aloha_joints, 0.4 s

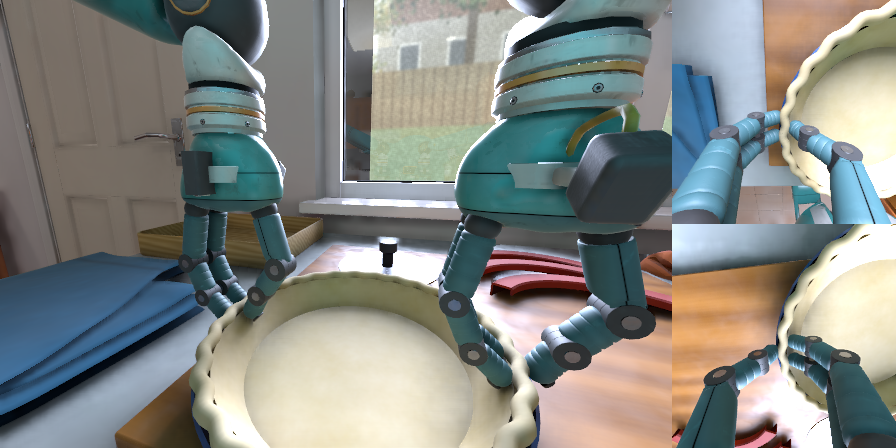R joints 123 54 -87 132 92 -78 22, 350 -65 57, 0 0 -100, 14 99 0, 8, tips 0 -14 145, 12 12 146, -12 11 146. L joints 137 71 -109 134 -84 65 -11, 379 153 56, -1 0 -100, -12 -99 0, 6, tips 0 13 145, 12 -10 146, -12 -10 146. Torso joints 341. Base. Camera 181 20 175, 96 21 -20, 21 -98 0
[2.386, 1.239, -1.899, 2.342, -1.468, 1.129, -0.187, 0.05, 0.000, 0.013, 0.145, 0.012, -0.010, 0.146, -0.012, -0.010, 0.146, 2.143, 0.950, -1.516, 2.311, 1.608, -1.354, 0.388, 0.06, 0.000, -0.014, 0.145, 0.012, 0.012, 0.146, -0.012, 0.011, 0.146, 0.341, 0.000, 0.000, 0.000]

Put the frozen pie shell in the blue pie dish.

[2.389, 1.241, -1.897, 2.343, -1.464, 1.132, -0.188, 0.06, 0.000, 0.015, 0.145, 0.012, -0.011, 0.146, -0.012, -0.011, 0.146, 2.144, 0.952, -1.515, 2.311, 1.611, -1.356, 0.385, 0.08, 0.000, -0.015, 0.145, 0.012, 0.014, 0.146, -0.012, 0.013, 0.146, 0.341, 0.000, 0.000, 0.000]
